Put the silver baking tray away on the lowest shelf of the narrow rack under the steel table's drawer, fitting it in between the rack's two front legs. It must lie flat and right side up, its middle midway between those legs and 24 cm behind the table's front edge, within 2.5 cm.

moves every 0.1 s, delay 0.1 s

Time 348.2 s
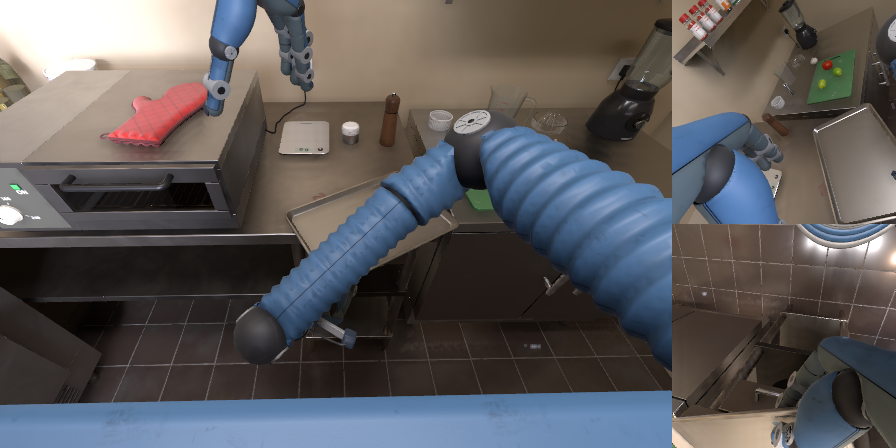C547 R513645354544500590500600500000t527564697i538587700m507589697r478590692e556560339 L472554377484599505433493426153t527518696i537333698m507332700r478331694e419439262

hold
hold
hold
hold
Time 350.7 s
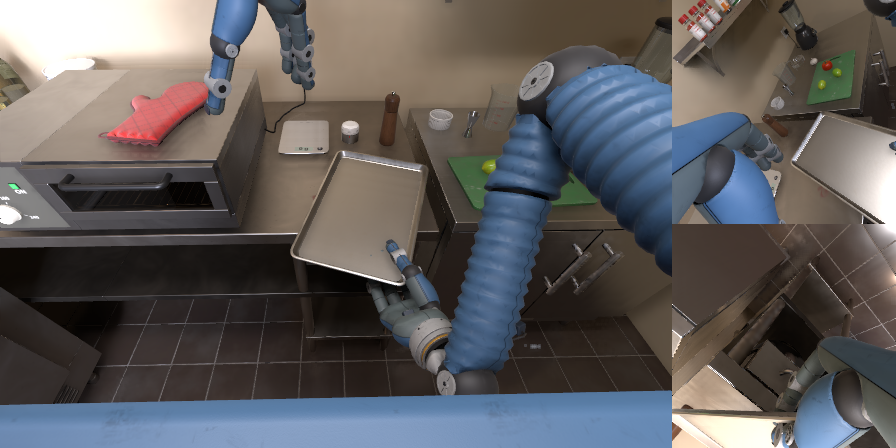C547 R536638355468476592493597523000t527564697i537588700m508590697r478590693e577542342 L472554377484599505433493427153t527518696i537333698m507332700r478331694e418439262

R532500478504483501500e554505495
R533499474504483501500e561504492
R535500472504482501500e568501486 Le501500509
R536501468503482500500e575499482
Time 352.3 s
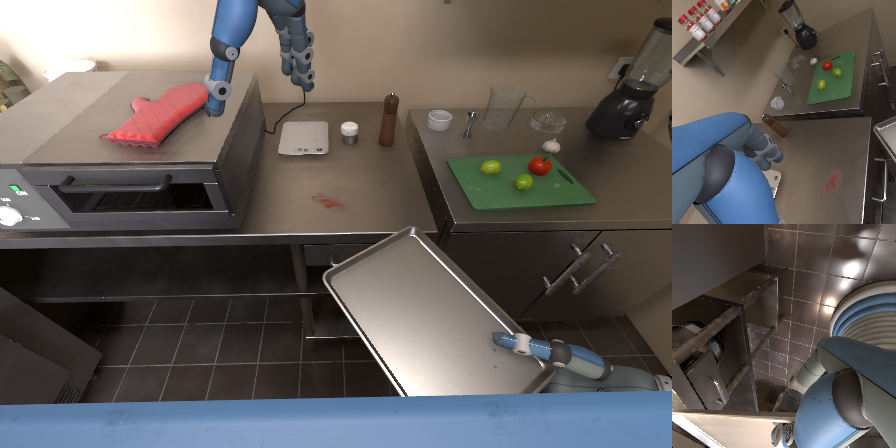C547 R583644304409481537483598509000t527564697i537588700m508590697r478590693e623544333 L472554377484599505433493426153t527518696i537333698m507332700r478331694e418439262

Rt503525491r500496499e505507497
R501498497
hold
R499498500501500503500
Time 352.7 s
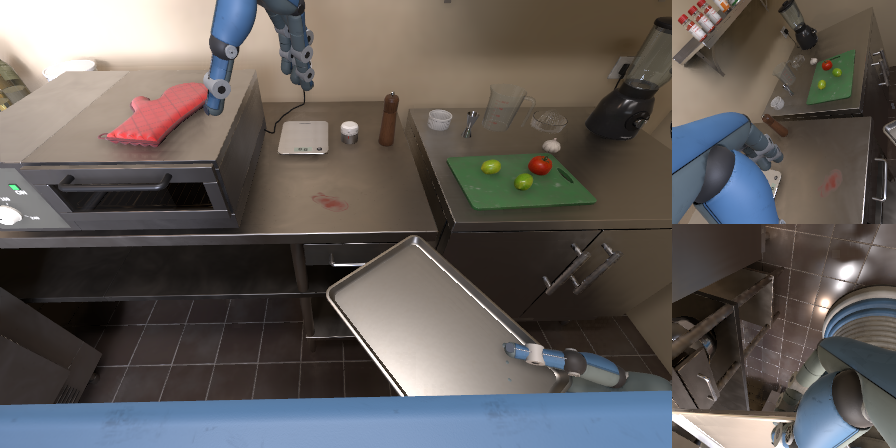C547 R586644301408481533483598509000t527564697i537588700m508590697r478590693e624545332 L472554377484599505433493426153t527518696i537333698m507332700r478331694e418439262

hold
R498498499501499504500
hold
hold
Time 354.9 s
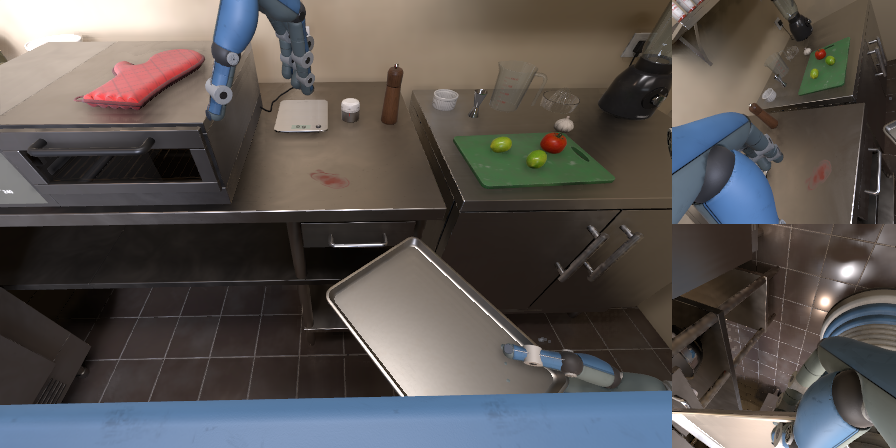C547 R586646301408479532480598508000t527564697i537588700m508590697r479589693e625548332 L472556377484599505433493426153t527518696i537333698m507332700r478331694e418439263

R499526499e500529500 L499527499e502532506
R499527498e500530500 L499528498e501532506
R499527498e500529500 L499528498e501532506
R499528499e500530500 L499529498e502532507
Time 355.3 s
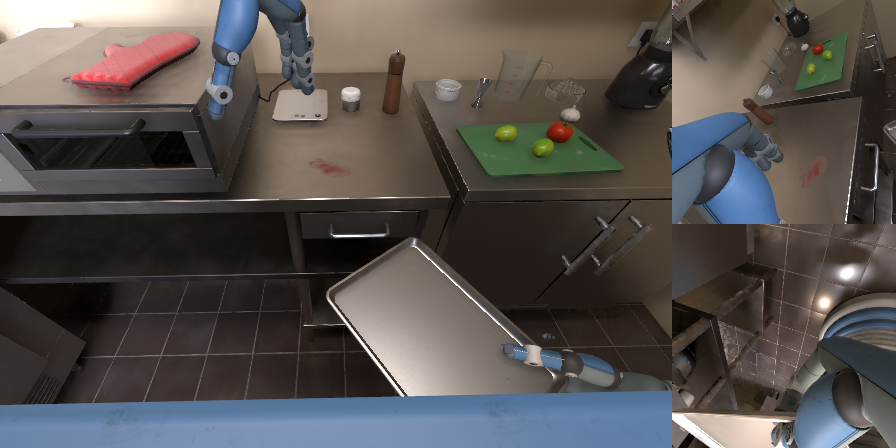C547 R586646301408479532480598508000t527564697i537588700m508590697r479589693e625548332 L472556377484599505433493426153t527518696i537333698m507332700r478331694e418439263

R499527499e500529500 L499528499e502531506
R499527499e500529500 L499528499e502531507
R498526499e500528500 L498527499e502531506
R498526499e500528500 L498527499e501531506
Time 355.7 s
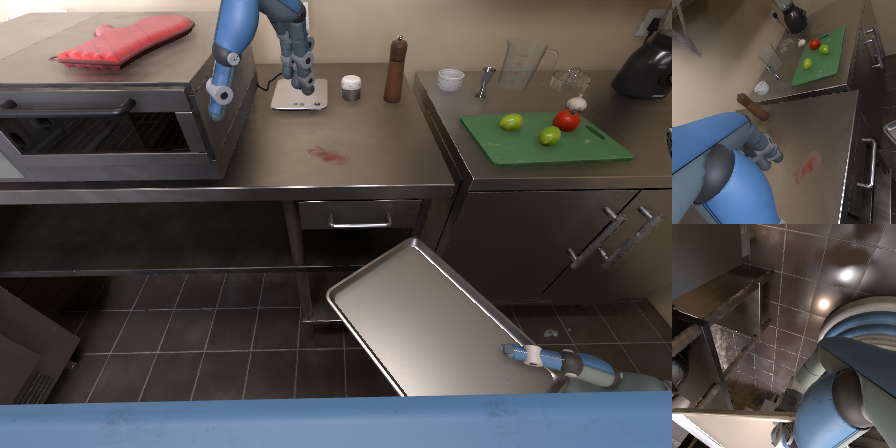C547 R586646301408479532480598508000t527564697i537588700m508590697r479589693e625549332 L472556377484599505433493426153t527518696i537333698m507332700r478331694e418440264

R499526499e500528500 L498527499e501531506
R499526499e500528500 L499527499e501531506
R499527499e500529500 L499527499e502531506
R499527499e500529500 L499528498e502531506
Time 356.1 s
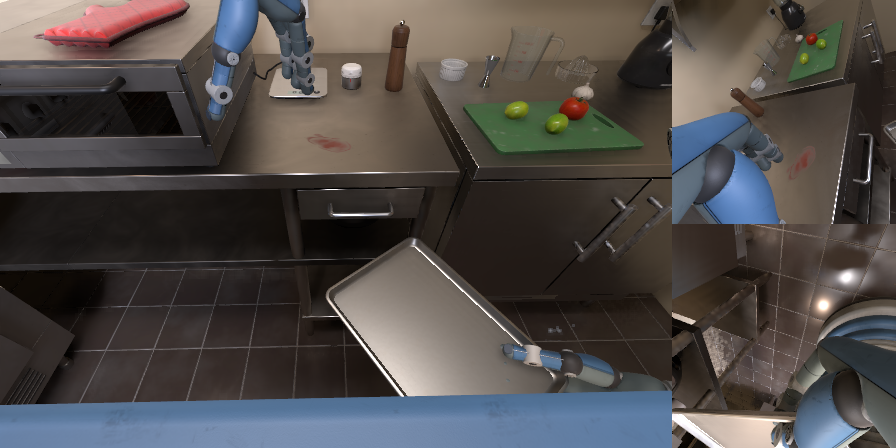C547 R586646301408479532480598508000t527564697i537588700m508590697r479589693e625549332 L472556378484599505433493426153t527518696i537333698m507332700r478331694e418440264

R499527499e500529500 L499528498e502531506
R499526499e500529500 L499527498e502531506
R499526499e500528500 L499527499e502531506
R499524499e499527500 L499525499e502531505
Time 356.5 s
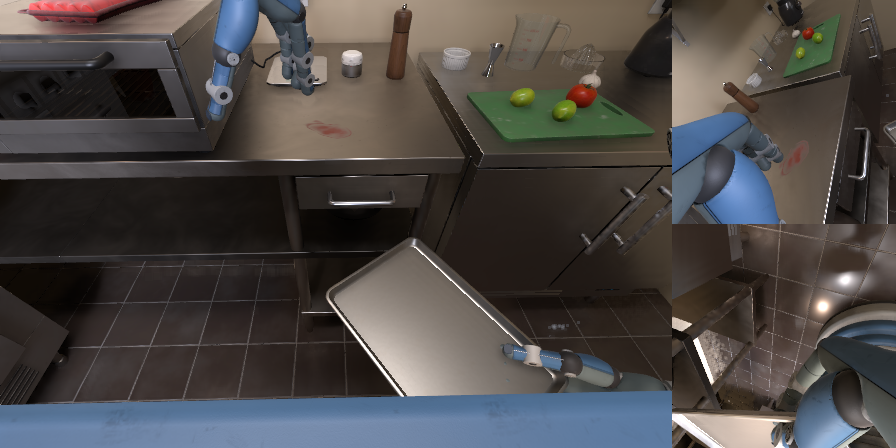C547 R585646301408479532480598508000t527564697i537588700m508590697r479589693e625549332 L472556377484599505433493426153t527518696i537333698m507332700r478331694e418440264

R499520499t503523492m500495498e499524501 L499522499e501531504
R499515499e499519501 L499516499e501525503
R499509499 L499510499e501518504
Le502509505
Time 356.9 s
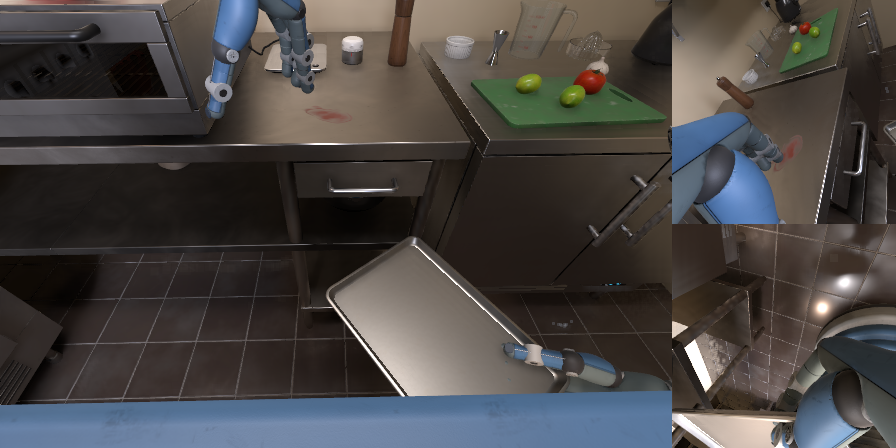C547 R585645301408479532481598508000t527564697i537588700m507589697r479589693e625547332 L472555377484599505433493427153t527518696i537333698m507332700r478331694e418439263

hold
hold
hold
hold
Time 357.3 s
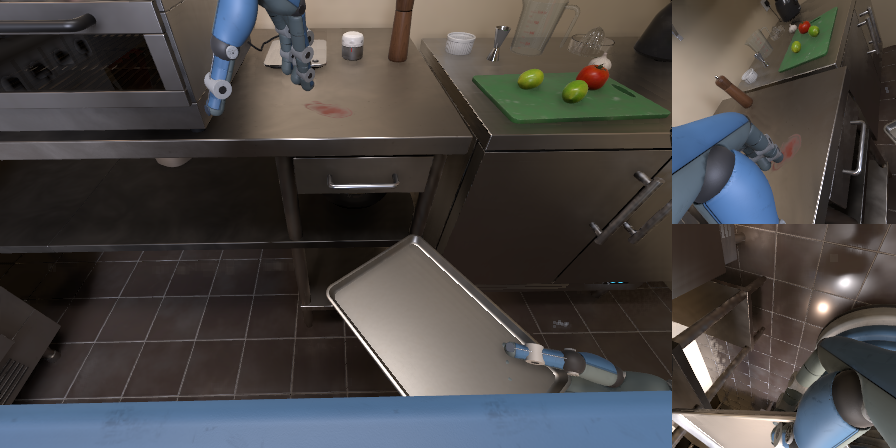C547 R586644301408478532480598509000t527564697i537588700m507589697r479589693e625547332 L472554378484599505433493426153t527518696i537333698m507332700r478331694e418439263

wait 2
R501502503500500503500
R504508507499499503500
R507518513498499503500
R510527517498498503500
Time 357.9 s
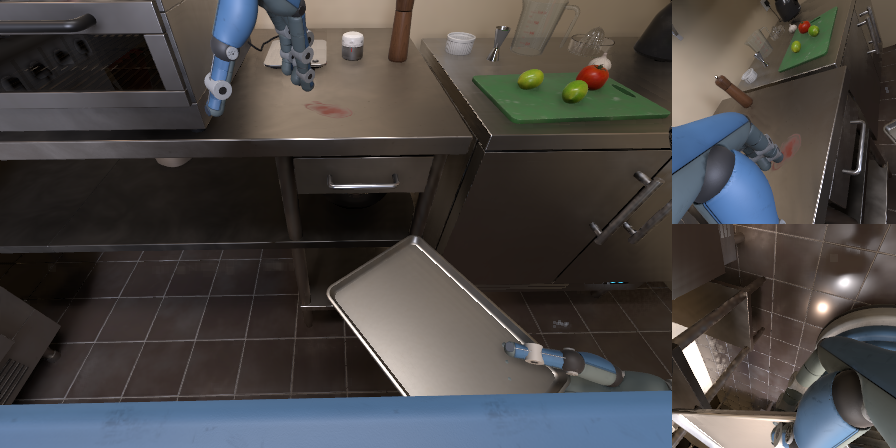C547 R586646302408478532480598507000t527564697i537588700m507589697r479589693e625548332 L472554378484599505433493426153t527518696i537333698m507332700r478331694e418439263

R510535520497498502500
R508540521497498501500
R502543519497499500500
R497545518498500499500
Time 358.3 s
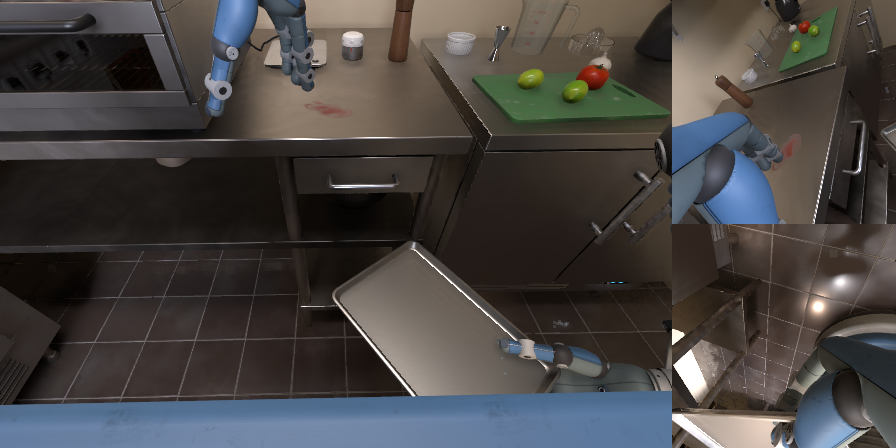C547 R589657308407479530479598503000t527564697i537588700m507589697r479589693e623555332 L472554378484599505433493426153t527518696i537333698m507332700r478331694e418439263

R492545517
R488545516499502498500
R484544517500504499500
R480544518500506500500
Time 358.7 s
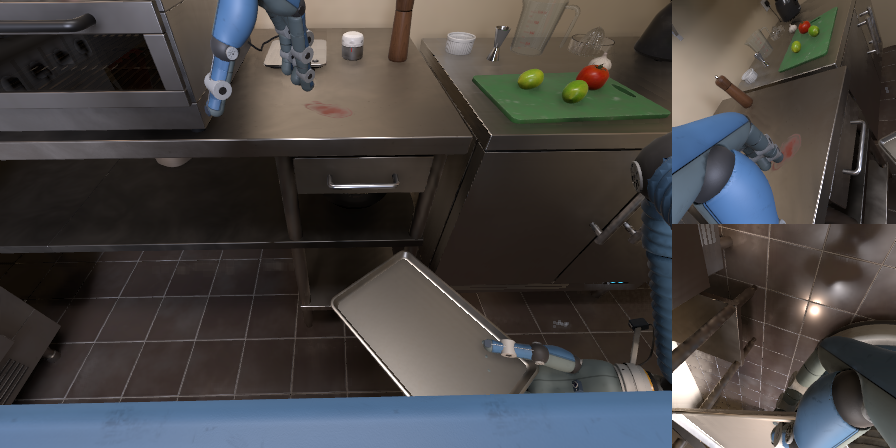C547 R587672314406481530481598502000t527564697i537588700m507589697r479589693e621565331 L472554378484599506433493426153t527518696i537333698m507332700r478331694e418439263

R474546519501509501500
R469548521501511502500
R462551519501513502500
R457552517501515503500
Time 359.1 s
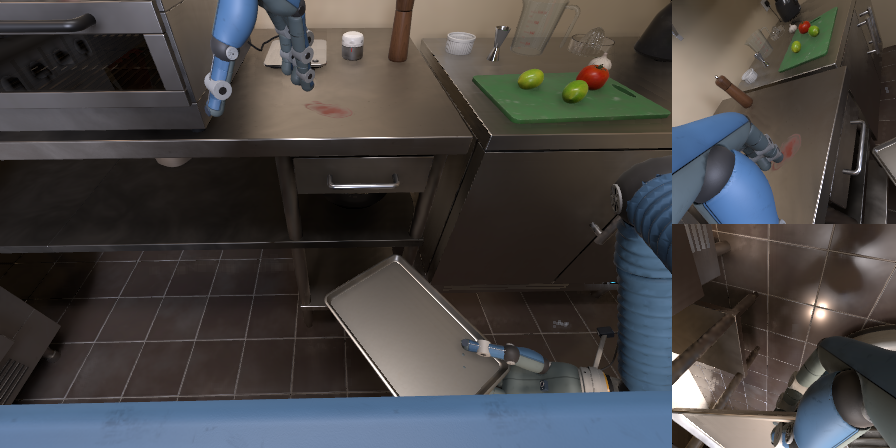C547 R581685319409480536481598505000t527564697i537588700m507589697r479589693e620573330 L472554378484599505433493426153t527518696i537333698m507332700r478331694e418439263

R452552513501517504500
R449551509500518504500t502522491i498479491r500495497
R448549507499520504500
R449547507498520504500e476550482
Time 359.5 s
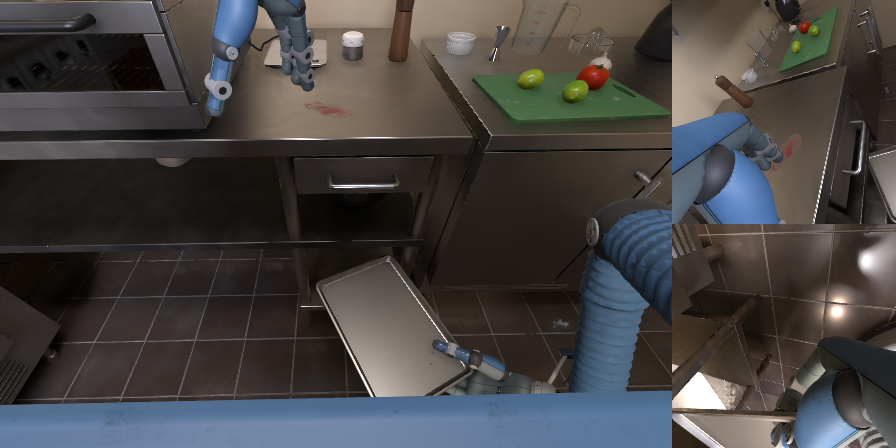C547 R566704325418476552478597511000t527564697i536588700m507589697r478588692e617594323 L472554378484599505433493427153t527518696i537333698m507332700r478331694e418439263

R452544510498519504500i500480492r501497499e474545483
R456541515498517503500e473538485
R461539523498515501500
R465538530498513500500
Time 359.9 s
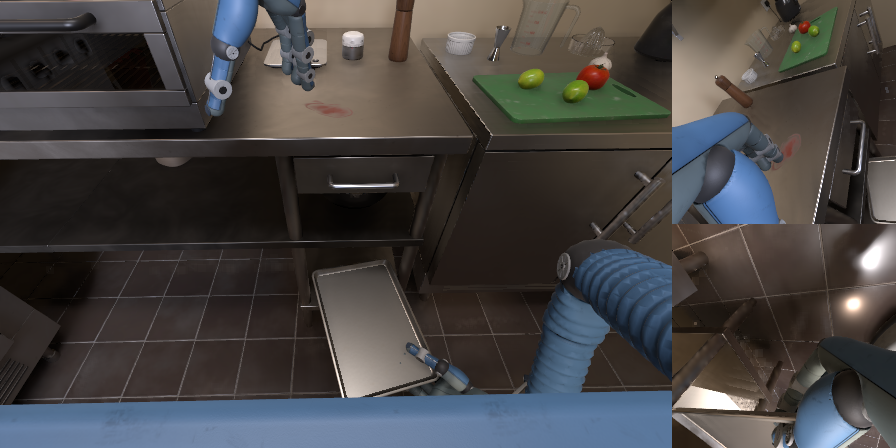C547 R553718330431474567477596514000t526563697i536587699m507589696r479588692e609608317 L472554378484599505433493427153t527518696i537333698m507332700r478331694e418439263

R470539539497511499500
R474540546497510497500
R478540552497508496500
R483538555496507495500
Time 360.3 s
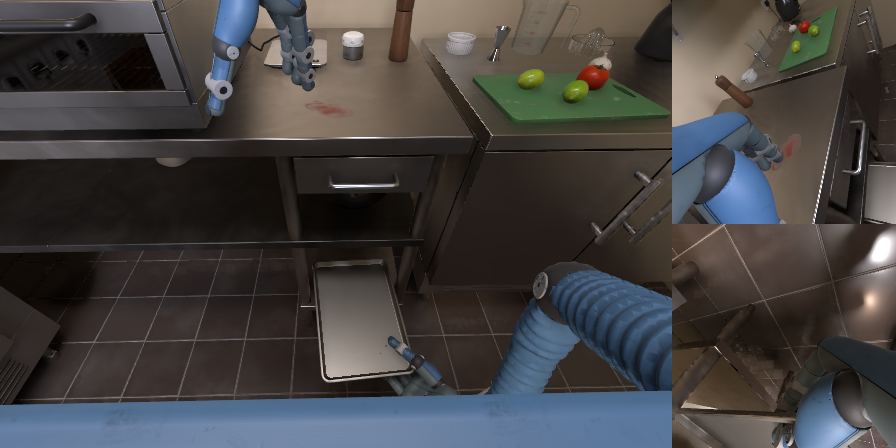C547 R544731342439477576481597515000t526563697i536587699m507589696r479588692e601616313 L472554378484599505433493426153t527518696i537333698m507332700r478331694e419439263

R486534553496505496500
R490529549496505496500
R493523542496503497500
R496517537
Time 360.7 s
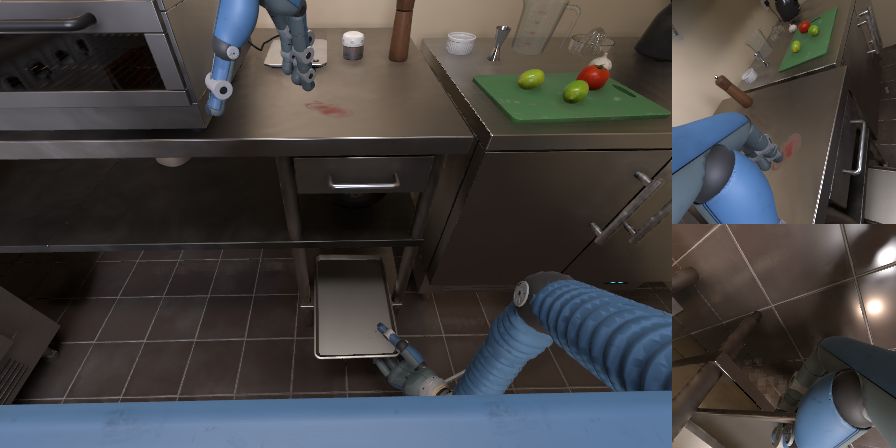C547 R540742356442481579485598513000t526563697i536587700m507589696r479588692e596619312 L472554378484599505433493426153t527518696i537333698m507332700r478331694e419439263

R498512533498501499500
R499509531t504522492m500495497
R499508528
R499508524
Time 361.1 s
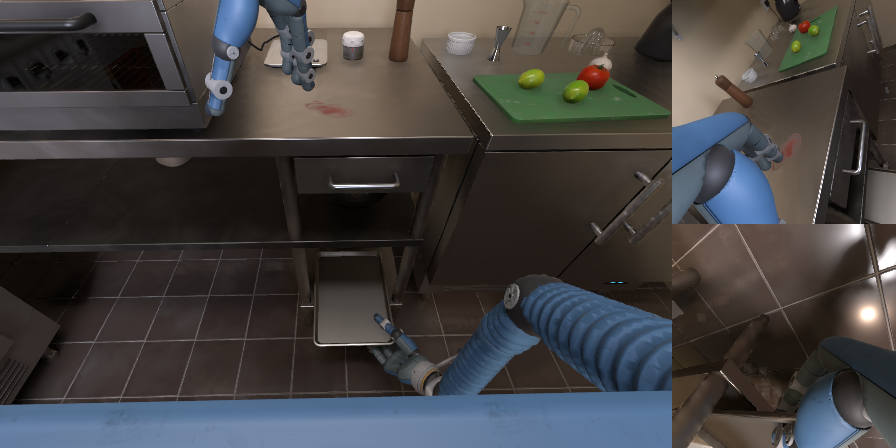C547 R539748368443485581488599510000t526563697i536587700m507589696r479588692e592620311 L472554377484599505433493426153t527518696i537333698m507332700r478331694e419439263

R499508518
R500508512
R500506508
R500504505
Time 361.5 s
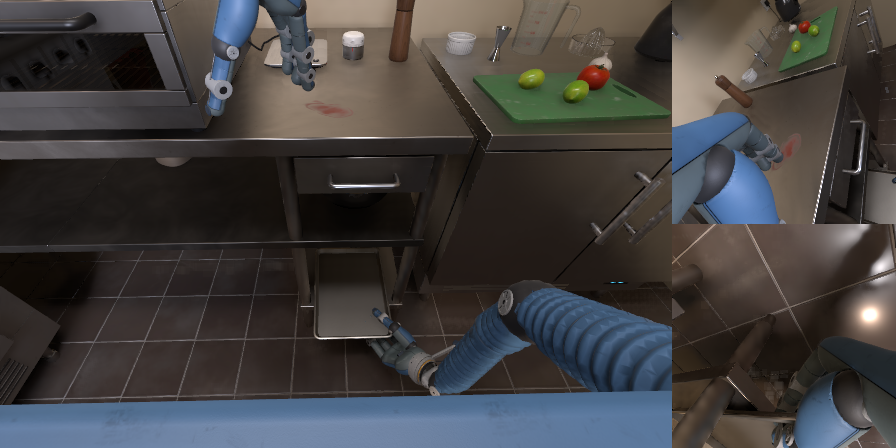C547 R539752373443486581489599509000t526563697i536587699m507589696r479588692e590623309 L472554377484599505433493426153t527518696i537333698m507332700r478331694e419439263

hold
hold
hold
hold
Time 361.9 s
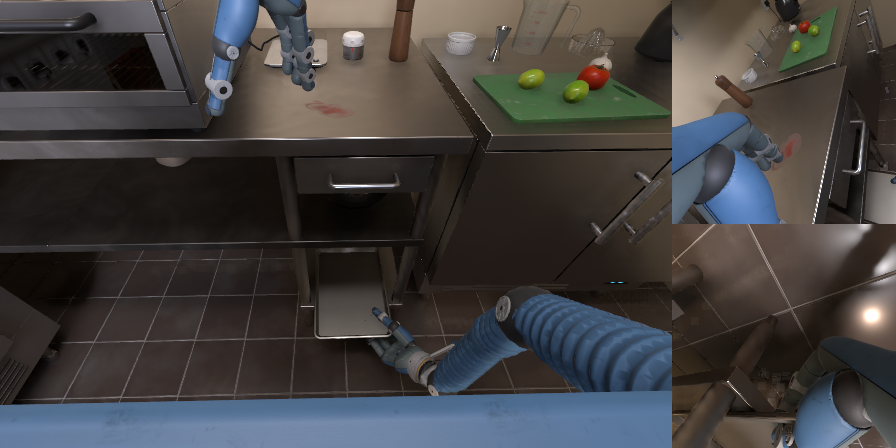C547 R539753374443486581489599510000t526563697i536587699m507589696r479589692e589624308 L472554377484599505433493426153t527518696i537333698m507332700r478331694e419439263

hold
hold
R500498499500500498500t503515495i500487495m500497498r500498499
R500497498t501503499i500497499m500499500r500499500
R500496498t500499500i500501500m500501500r500501500
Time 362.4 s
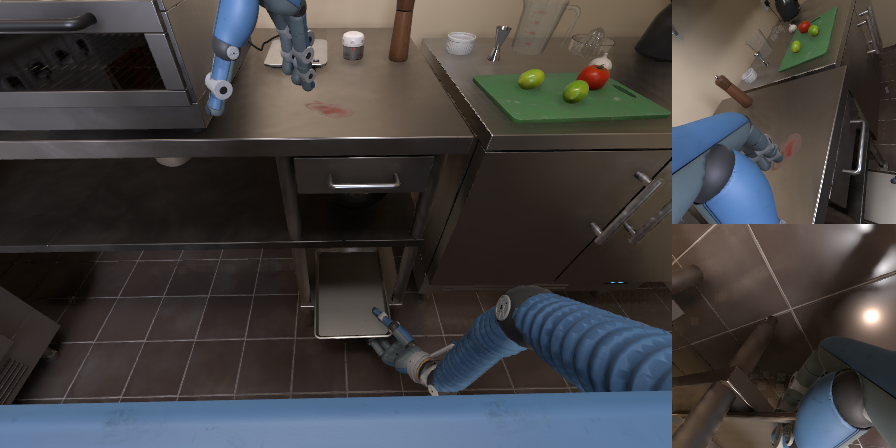C547 R539753374443487581491599509000t526562697i536587699m507589696r479588692e589623309 L472554378484599505433493426153t527518696i537333698m507332700r478331694e419439263

R500496498500500500500t500498500i500502500m500503500r500503500
R500495498t500497500i500503500m500504500r500504500
R499496497499500500500t500494500i500506500m500506501r500506500
R499496496t500485500i500512498m500516502r500514501
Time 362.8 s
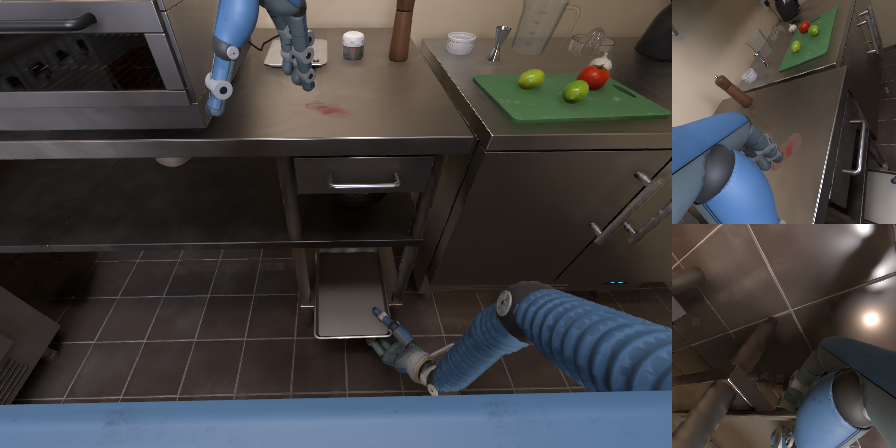C547 R539753374443488581491599509009t526559697i536592700m507594696r479593692e590622310 L472554378484599505433493426153t527518696i537333698m507332700r478331694e419439263

R499497494t500484501i500515499m500517503r500515501
R498497491i501513500m500510502r499511501
R497496485499500499500i501507501m500502501
R494496478498500498500t500498500i501502501e497495505
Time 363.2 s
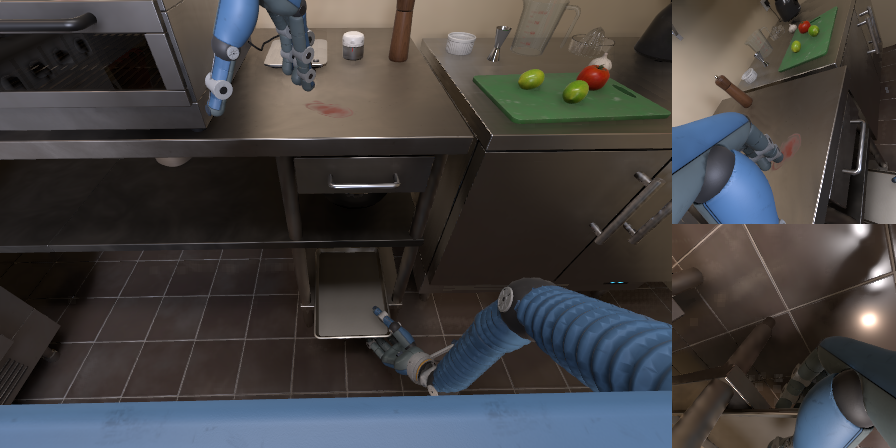C547 R539752372443489581491599508039t526543698i537608699m507609699r478608693e590621311 L472554378484599505433493426153t527518696i537333698m507332700r478331694e419439263

R490495472497500497500
R485495464495499496500
R480495459494499495500t500499500
R476495454493499494500
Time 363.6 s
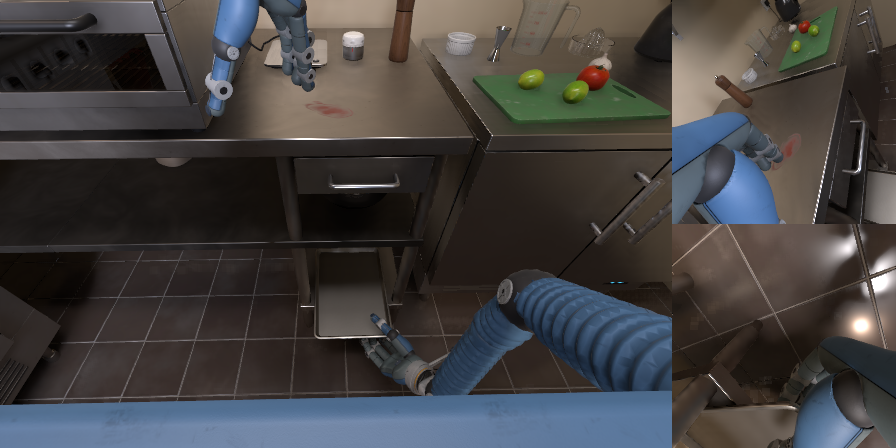C547 R535752362442496582496600503040t526543698i537608700m507608699r478608693e590617315 L472554378484599505433493426153t527518696i537333698m507332700r478331694e419439263

R473495452492499493500
R472496453491499492500
R473499457489499491500
R475503466487499490500e476484515
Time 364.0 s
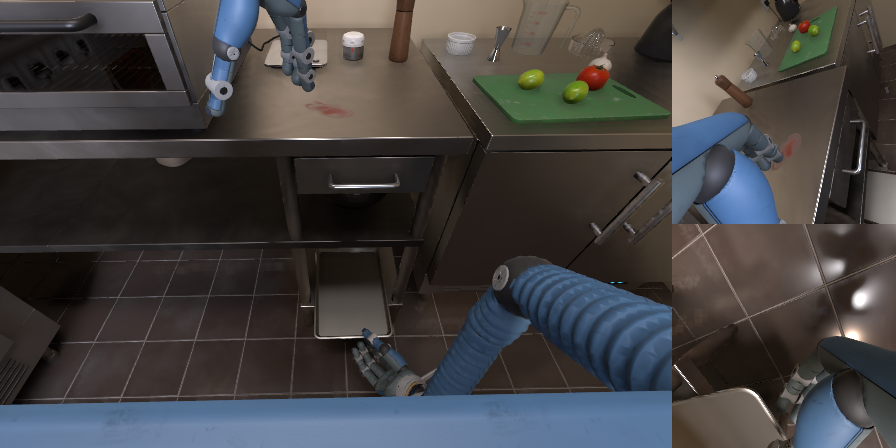C547 R529752349442507581504600494040t526542698i537608700m507608699r478608693e587614318 L472554378484599505433493426153t527518696i537333698m507332700r478331694e419439263

R478506475485499489500
R482507490485499490500
R486507505487499491500
R490505523490500494500
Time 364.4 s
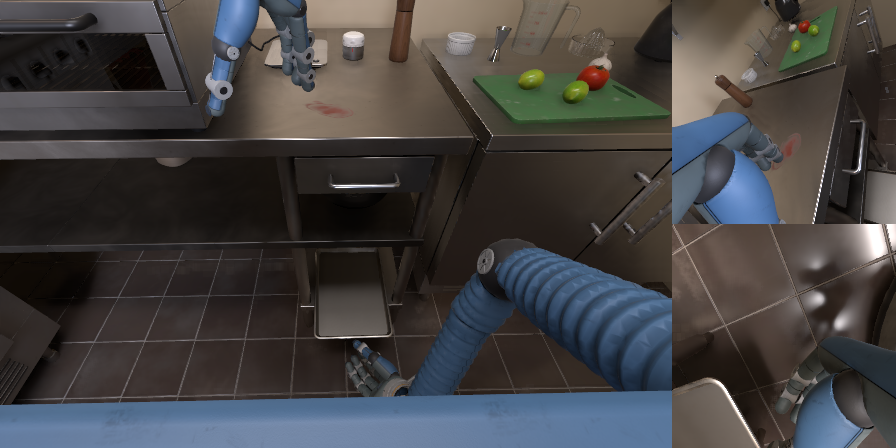C547 R522755342444528578517596478040t526542698i537608700m507608699r478608693e579607324 L472554378484599505433493426153t527518696i537333698m507332700r478331694e419439263

R493503537494500496500
R496501548e492484510
R499500555498500499500e495487508
R500499558t502502500e496488507
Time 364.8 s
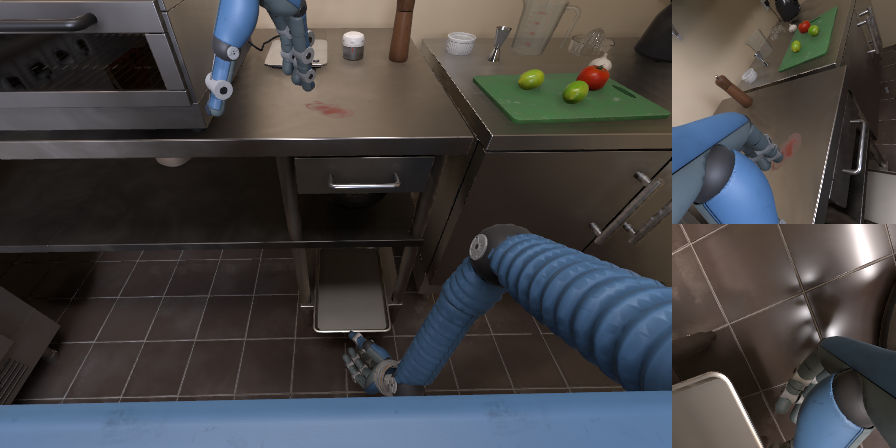C547 R520756354444533576520594473043t525539698i537608700m507608699r478608693e576602327 L472554378484599505433493426153t527518696i537333698m507332700r478331694e419439263

R500498559
R500498555t503504500
R500498550
R500498541t503505499
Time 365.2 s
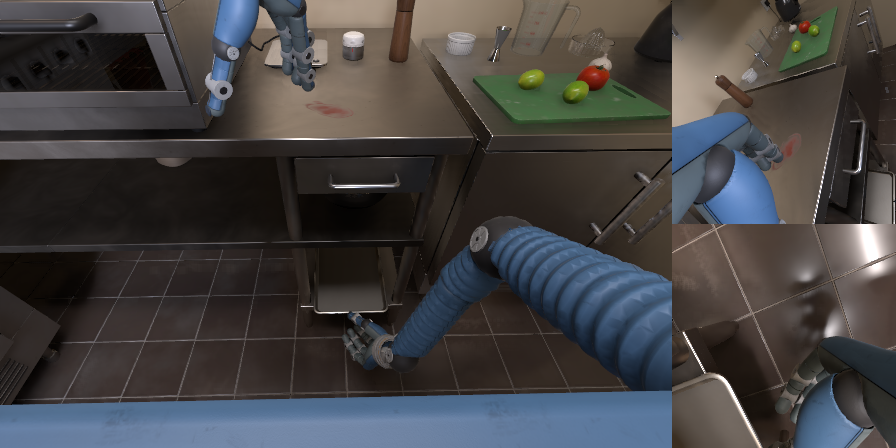C547 R520757371444533576519594473043t526539698i537608700m507608699r478608693e576600328 L472554378484599505433493426153t527518696i537333698m507332700r478331694e419439263

R500498533
R500499523t502505499
R501499515
hold
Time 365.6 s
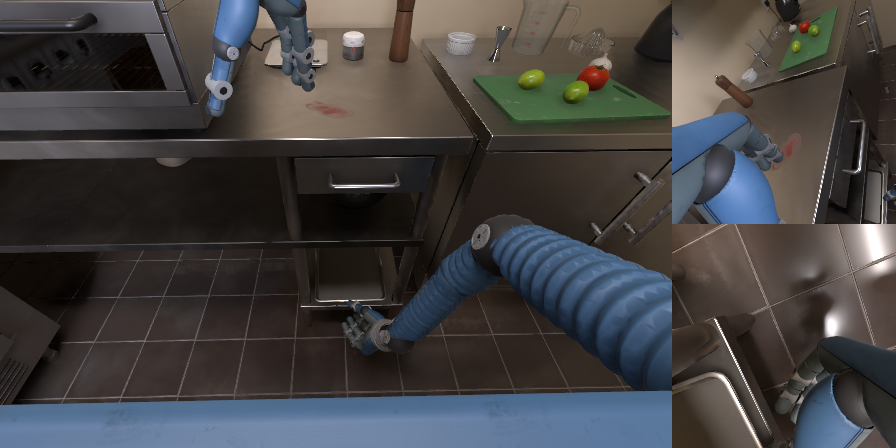C547 R520756379444534576520594473042t526540698i537608700m507608699r478608693e576600328 L472554378484599505433493426153t527518696i537333698m507332700r478331694e419439263

Rt502506499
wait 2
Rt503505499i500501500m500501500r500502501
R501499495t503496500i500509500m500510501r500510501
R504498488t503485500i500517500m500517500r500516500
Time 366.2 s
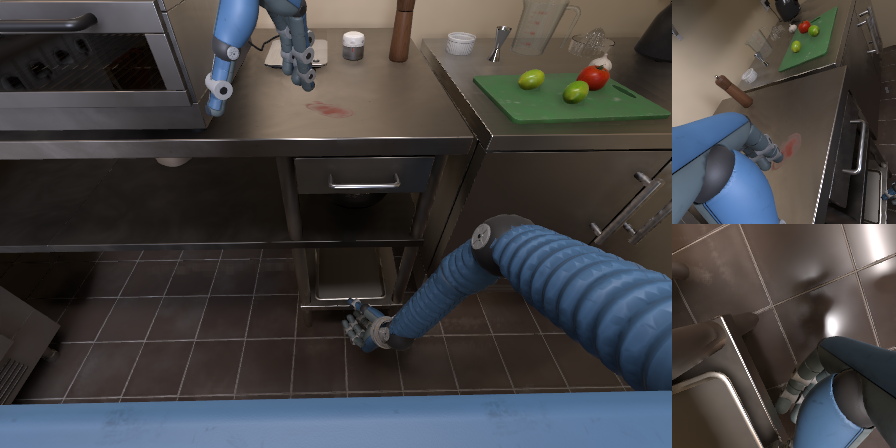C547 R520756380444534576520594473042t526541698i537609700m507609699r478610694e576600328 L472554378484599505433493426153t527518696i537333698m507332700r478331694e419439263

R510494477t503483500r500515500e503494503
R516487466t500487500 L500498498
R524479458t498495500
R530472454t498499500
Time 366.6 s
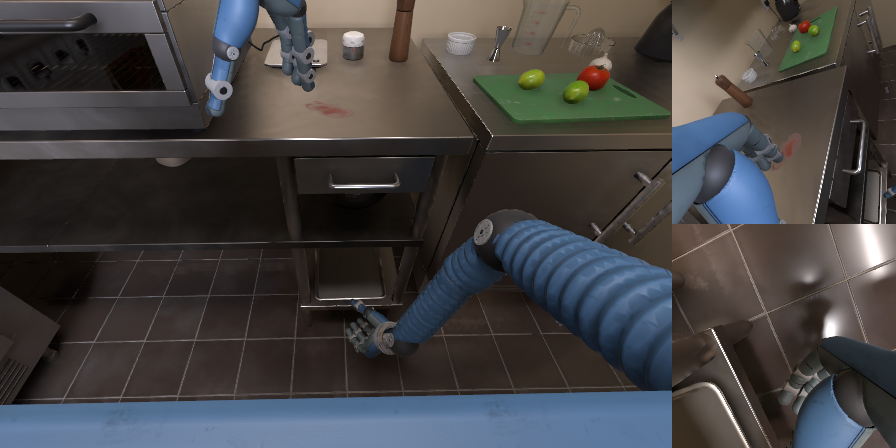C547 R524754372445535576521594472076t528524698i537625700m507625699r478626694e578596330 L472554377484599505433493427153t527518696i537333698m507332700r478331694e419439263

R532467457
R531467463t499501500e529478508
R525472472
R518479481
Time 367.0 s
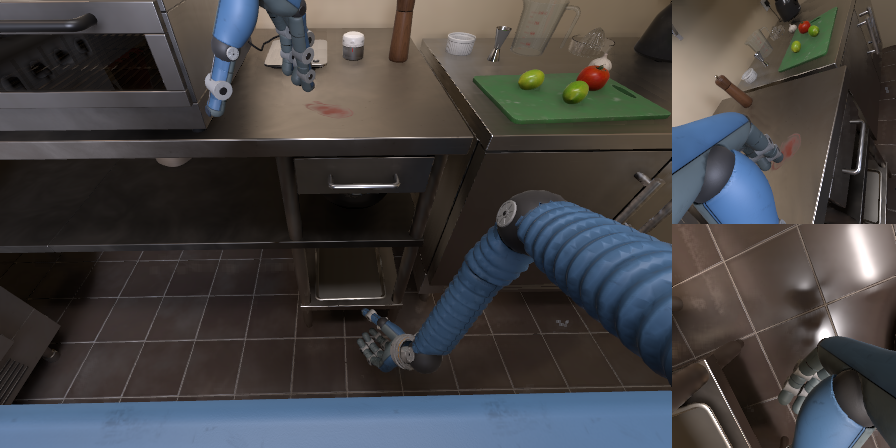C547 R534745360445536576521593471075t527524698i537625700m507625699r478626694e587588334 L472554377484599505433493426153t527518696i537333698m507332700r478331694e419439263

R510487489
hold
hold
hold
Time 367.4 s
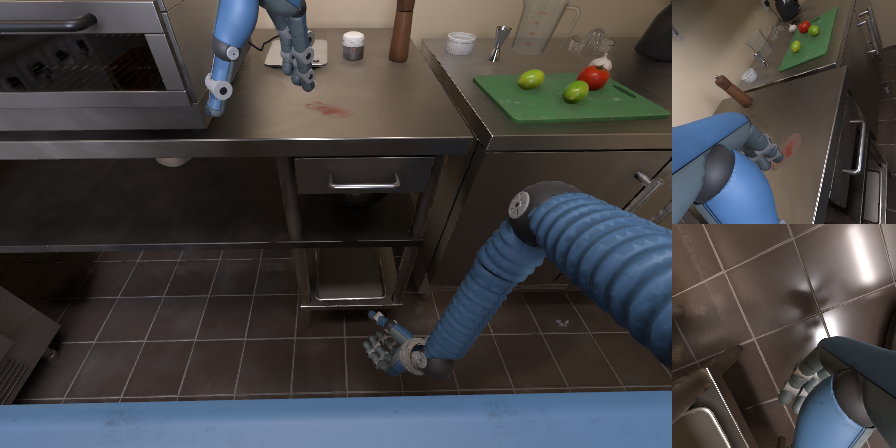C547 R536742357445535576520594472075t527524698i537625700m507625699r478626694e589586334 L472554377484599505433493427153t527518696i537333698m507332700r478331694e419439263

hold
R500498499
hold
hold
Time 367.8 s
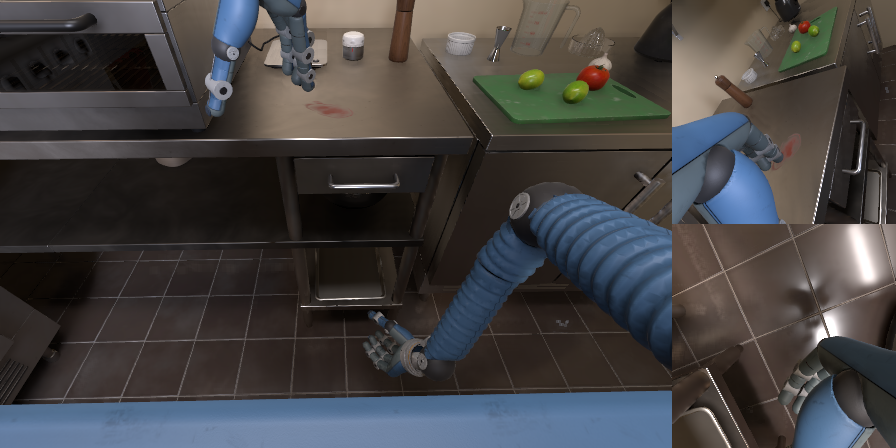C547 R536742357445534576520594472075t527524698i537625700m507625699r478626694e590587334 L472554377484599505433493427153t527518696i537333698m507332700r478331694e419439263

hold
hold
hold
hold
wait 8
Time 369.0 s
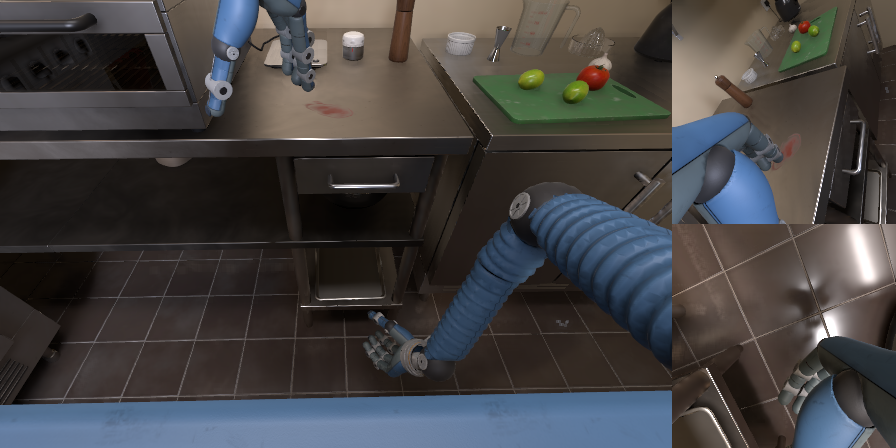C547 R536742357445534576520594472075t527524698i537625700m507625699r478626694e590587334 L472554377484599505433493426153t527518696i537333698m507332700r478331694e419439263

done
